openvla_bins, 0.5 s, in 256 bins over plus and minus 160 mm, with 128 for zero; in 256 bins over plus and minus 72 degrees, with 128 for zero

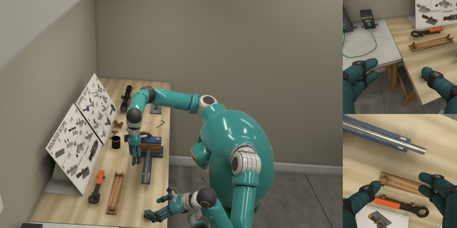R -183 210 1657, -7 86 50, 35 49 -79, 62, tips 0 -40 145, 12 39 147, -12 39 147. L -63 367 1329, -80 30 52, 36 -44 82, 72, tips 0 45 145, 12 -44 147, -12 -44 146. Base. Camera 1186, 7 -86 -50

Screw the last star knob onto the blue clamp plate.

163 203 66 128 127 127 126 128 128 128 128 128 128 128 128 128 128 128 128 128 128 128 146 128 128 128 128 128 128 128 128 128 128 128 128
